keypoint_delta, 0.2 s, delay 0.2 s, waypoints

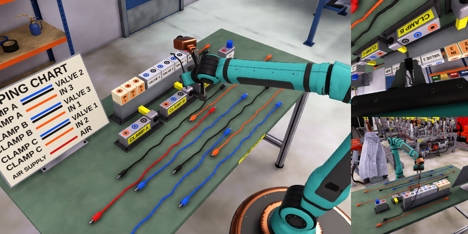R 44 743 1032, -34 69 64, -89 0 -46, 17. Base. Camera 908, 0 67 74, 100 0 0

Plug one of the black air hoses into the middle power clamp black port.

R528561511437451508470451518 B500500500
